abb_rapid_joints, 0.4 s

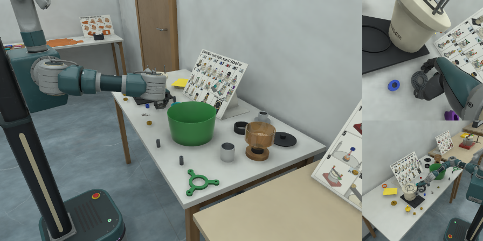R joints 79 30 -97 98 46 -59 62, 579 15 754, 0 -1 -100, 94 34 -1, 61, tips 15 12 125, 23 90 125, 7 86 125, -10 41 64, -22 39 58. Torso joints 576. Base. Camera -48 -1084 1333, 50 72 -48, 81 -59 -4
MoveAbsJ [79.1,30.1,-97.0,98.3,45.7,-58.7,62.3], vmax, fine, tool0;
g_MoveTo 61.1;
Set_thumb [15.2,12.1,124.5];
Set_index [23.4,90.2,125.4];
Set_middle [6.6,86.3,124.7];
Set_ring [-10.0,40.6,64.4];
Set_little [-21.5,39.2,58.0];
Set_torso [575.5];
Set_base [0.0,0.0,0.0];

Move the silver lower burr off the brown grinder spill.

MoveAbsJ [82.1,30.7,-94.9,100.4,49.9,-62.0,60.6], vmax, fine, tool0;
g_MoveTo 60.2;
Set_thumb [14.9,7.7,123.9];
Set_index [23.9,87.4,125.2];
Set_middle [5.9,86.9,124.8];
Set_ring [-10.0,39.9,63.9];
Set_little [-20.3,39.5,57.7];
